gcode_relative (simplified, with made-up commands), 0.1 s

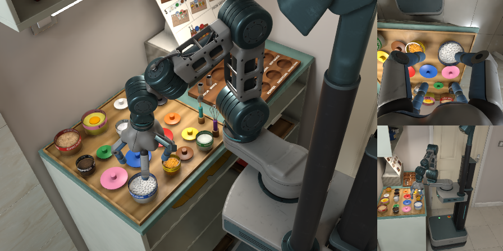R 410 189 954, 17 0 -99, 71 70 12, 96, tips 0 -58 158, 57 0 157, 0 57 157, -57 0 157. Base. Camera -188 668 1838, 46 -53 -72, -80 -60 -7

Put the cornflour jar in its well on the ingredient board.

G91 G1 X-2.6 Y7.0 Z-9.5
